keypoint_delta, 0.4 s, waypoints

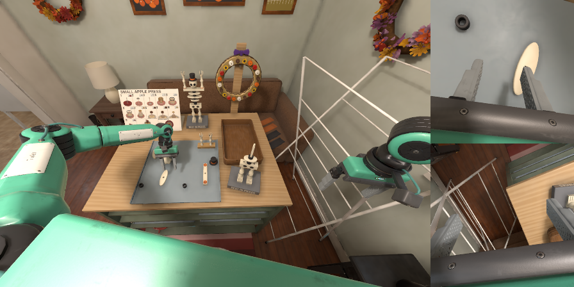R 380 401 188, 0 100 0, -98 0 19, 110. L -247 658 431, 4 88 -47, -100 -1 -9, 49. Base. Head 11 47. Camera 746, 0 73 68, 100 0 0

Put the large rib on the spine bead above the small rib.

R500500500 L468523504478501514478501490 B500500500 E500500
